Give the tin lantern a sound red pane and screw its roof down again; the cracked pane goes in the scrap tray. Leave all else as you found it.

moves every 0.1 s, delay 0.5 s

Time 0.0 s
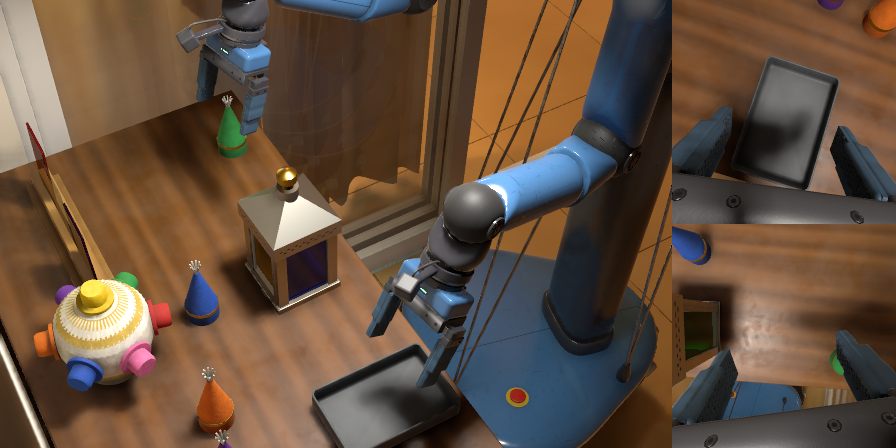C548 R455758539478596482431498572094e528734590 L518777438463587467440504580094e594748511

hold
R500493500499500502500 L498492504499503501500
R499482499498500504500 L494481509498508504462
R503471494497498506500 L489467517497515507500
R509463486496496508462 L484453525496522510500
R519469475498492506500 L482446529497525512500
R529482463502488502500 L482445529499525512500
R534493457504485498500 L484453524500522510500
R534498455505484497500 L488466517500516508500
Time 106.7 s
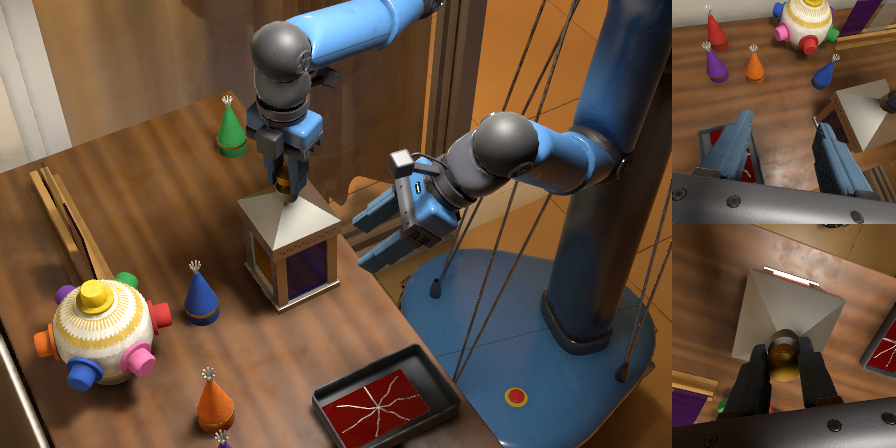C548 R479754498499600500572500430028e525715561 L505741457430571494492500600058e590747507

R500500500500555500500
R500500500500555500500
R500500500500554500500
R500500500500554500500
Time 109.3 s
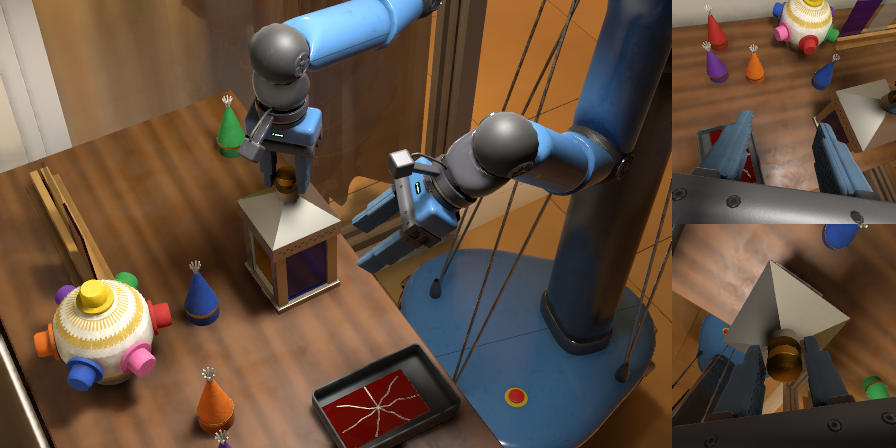C548 R480754498500600501400500508038e525715560 L505741457430571494492500600058e590747507

R500500500500448500500
R500499500500448500500
R500499500500447500500
R500500500500447500500
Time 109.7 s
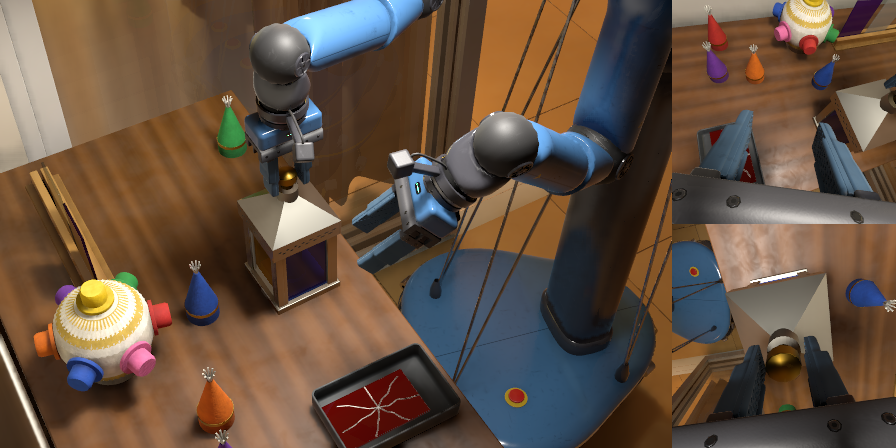C548 R480754498500600501432500426038e525715560 L505741457430571494492500600058e590747507

R500500500500451500500
R500499500500470500500
R500499500500490500500
hold
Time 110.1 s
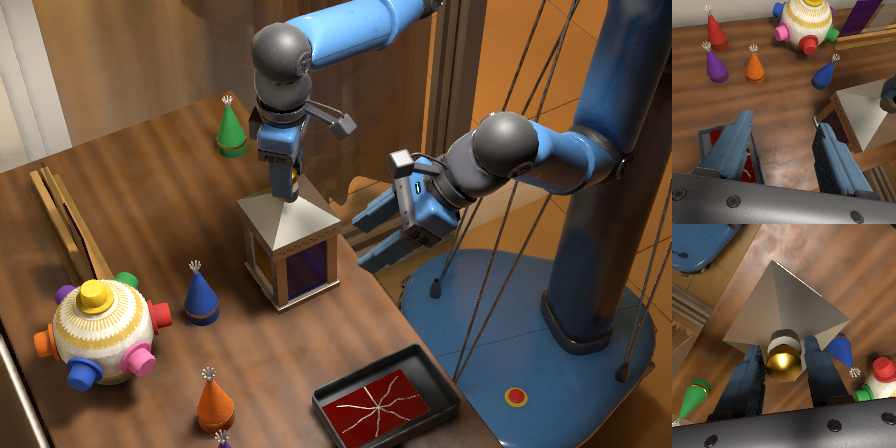C548 R480754498499600500506500400038e526715561 L505741457430571494492500600058e590747507

R500500500500500500461
hold
hold
hold
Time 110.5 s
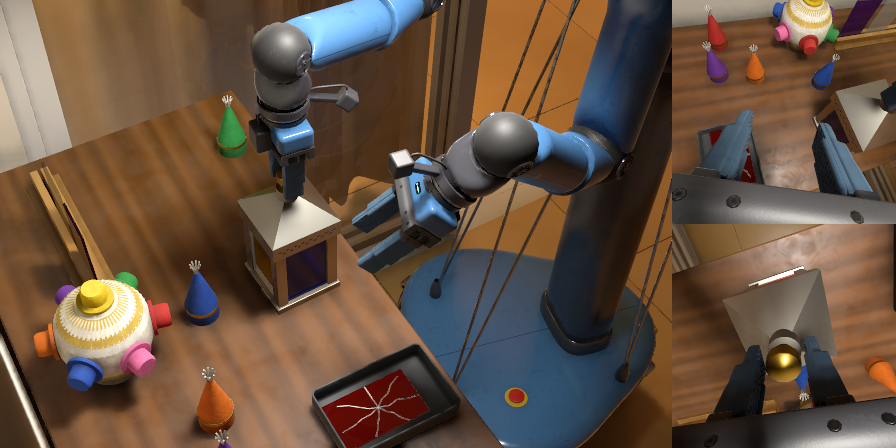C548 R479754498499600500542500409038e526715561 L505741457430571494492500600058e590747507

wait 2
R501499500500504500500
R501499500500523500500
R501499500500542500500
R501499500500550500500
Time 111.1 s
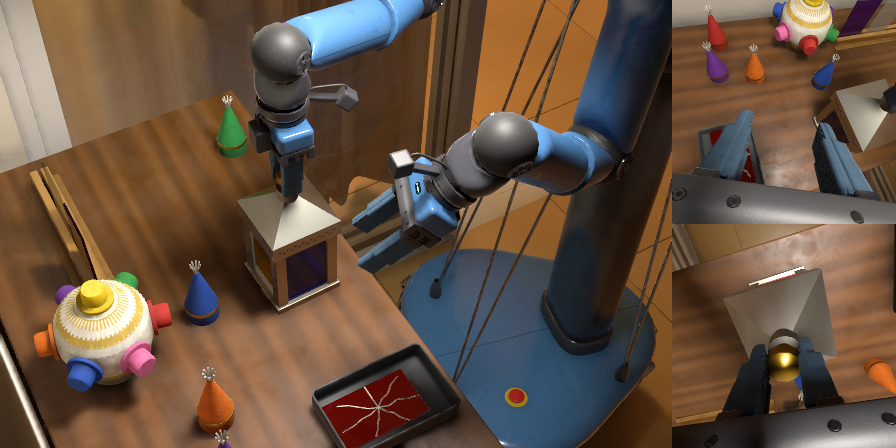C548 R479754498499600500542500409028e525715561 L505741457430571494492500600058e590747507

R501499500500552500500
R501499500500553500500
R501499500500553500500
R501499500500553500500
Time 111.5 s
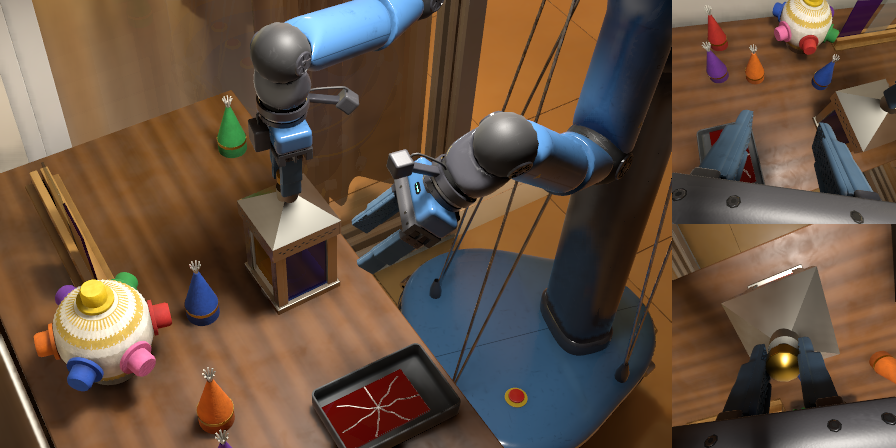C548 R479754498499600500519500402028e526715561 L505741457430571494492500600058e590747507

R501499500500552500500
R501499500500552500500
R501499499500553500500
R501499499500553500500
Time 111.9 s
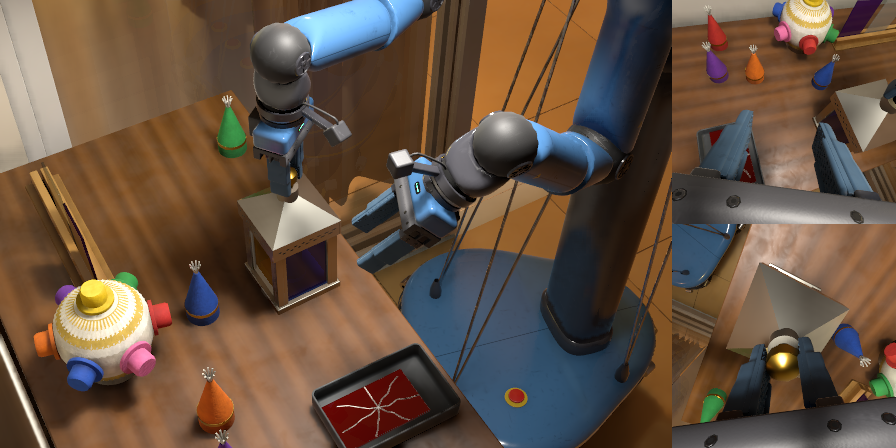C548 R479754498500600501435500424028e525715561 L505741457430571494492500600058e590747507

R500499500500549500500
R500499500500531500500
hold
R500499501
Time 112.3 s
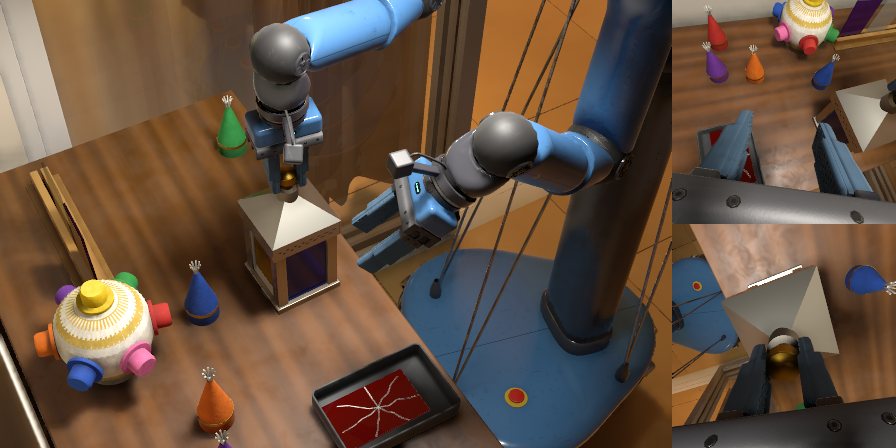C548 R480755498500600501400500493028e525715560 L505741457430571494492500600058e590747507

R500499501500501500500
hold
hold
R500499501500501500529
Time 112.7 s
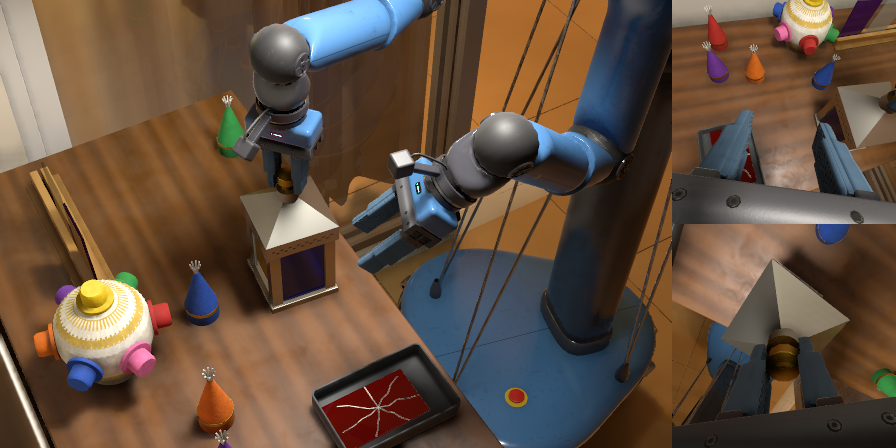C548 R480755498500600501408500539028e525715560 L505741457430571494492500600058e590747507

hold
hold
hold
hold
hold
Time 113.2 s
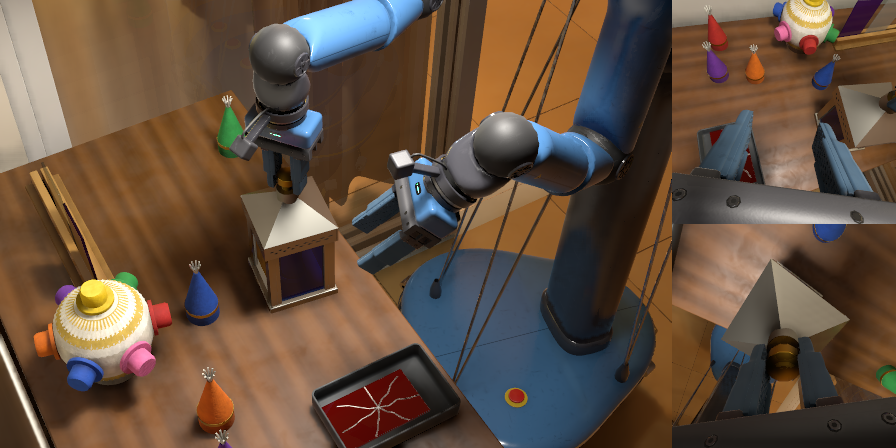C548 R480755498500600501408500540028e525715560 L505741457430571494492500600058e590747507

R500499500499500501500
R499490504496500503500
R499481509492500505500
R498480516487500509500
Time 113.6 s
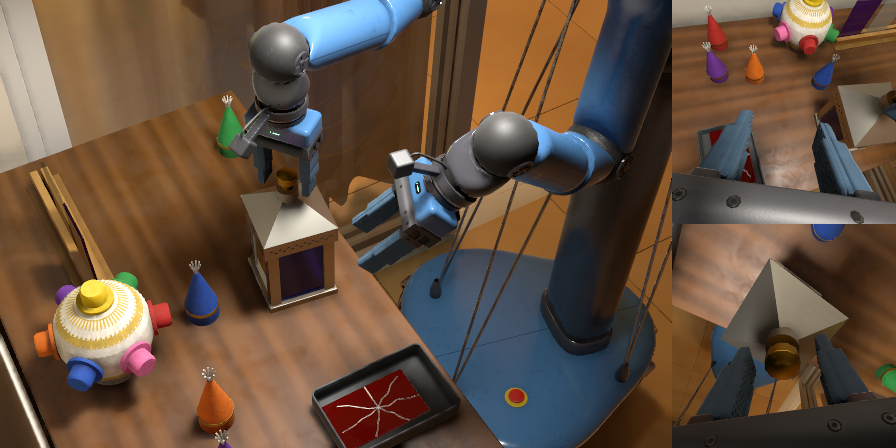C548 R480754498500600500408500540057e525715560 L505741457430571494492500600058e590747507

R498482522483500513500
R497484531481503515500
R497486539481506515500
R497488546482508515500
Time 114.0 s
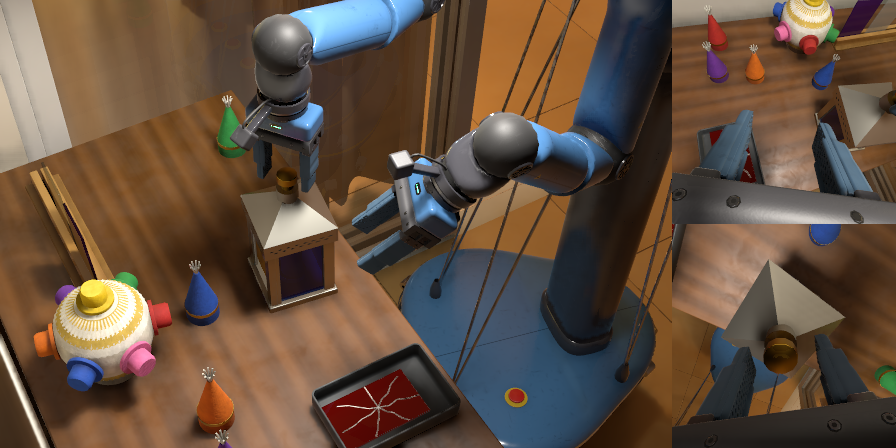C548 R479750500496600494408499540057e527719564 L505741457430571495492500600058e590747507

R497490549483509515500
R497492542486509513500
R498494531490507510500
R498496517495504506500
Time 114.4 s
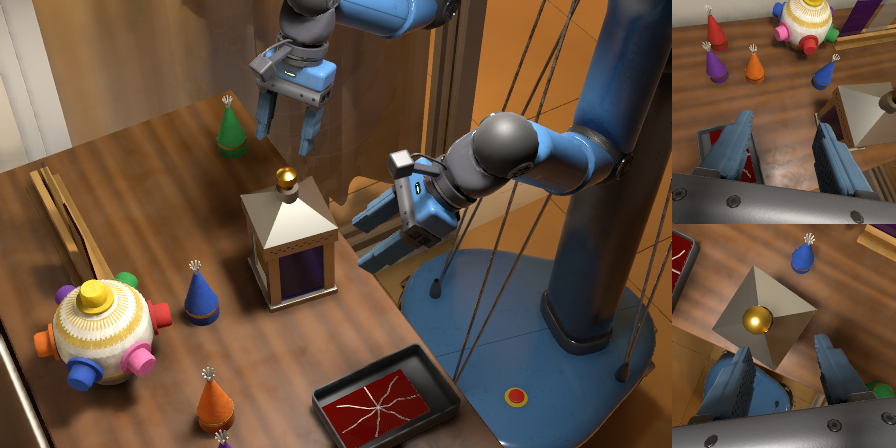C548 R478743513475591468411491545057e536735581 L505741457430571495492500600058e590747507

R499499506
hold
hold
hold
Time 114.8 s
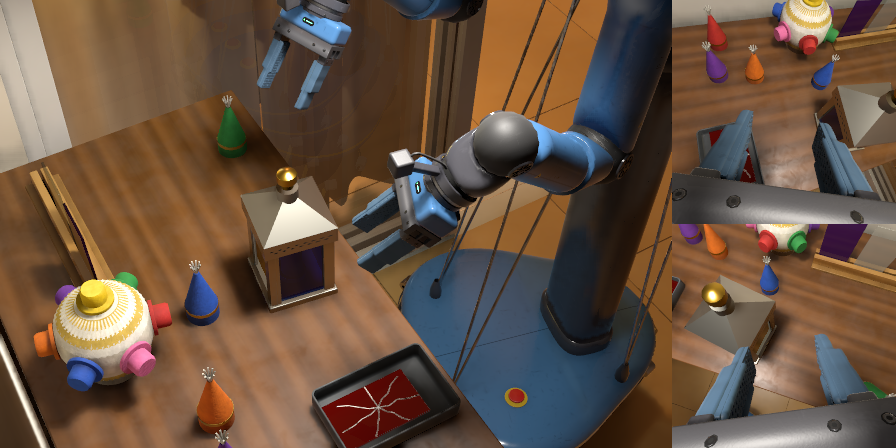C548 R477739531454576454420486558057e549744600 L505741457430571494492500600058e590747507

hold
hold
hold
hold
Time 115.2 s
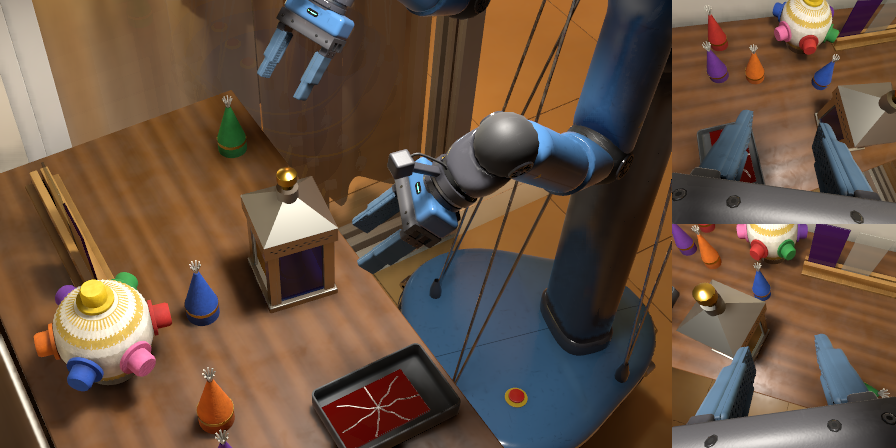C548 R477739532452575454421485559057e550745602 L505741457430571494492500600058e590747507

hold
hold
hold
hold
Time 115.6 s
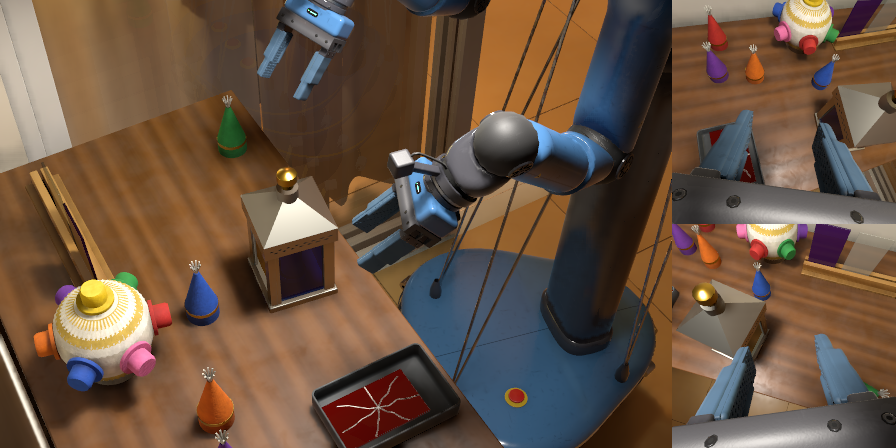C548 R477739532452575454421485559057e550745602 L505741457430571494492500600058e590747507

hold
hold
hold
hold
hold
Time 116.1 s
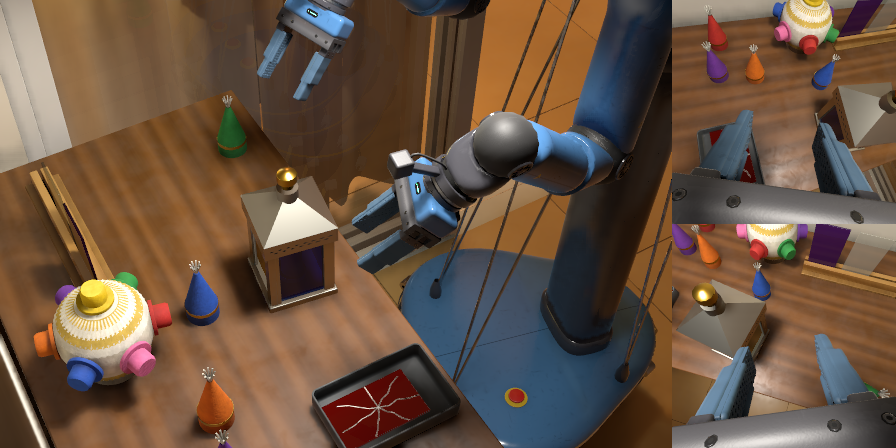C548 R477739532452575454421485559057e550745602 L505741457430571494492500600058e590747507

hold
hold
hold
hold
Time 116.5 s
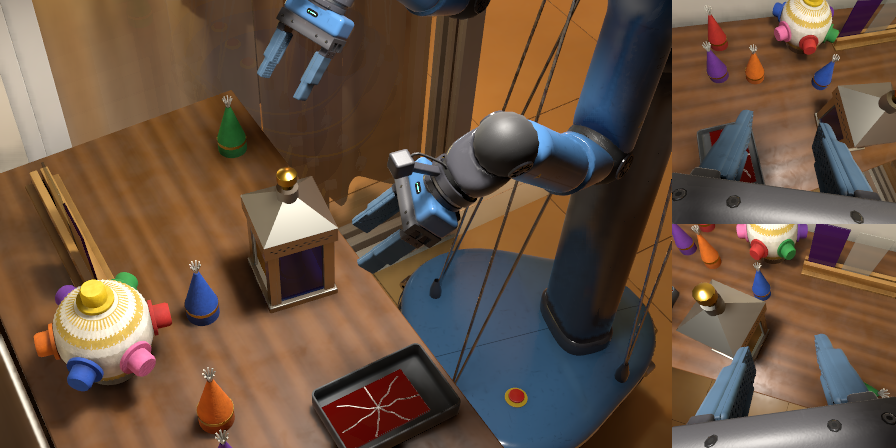C548 R477739532452575454421485559057e550745602 L505741457430571494492500600058e590747507

done
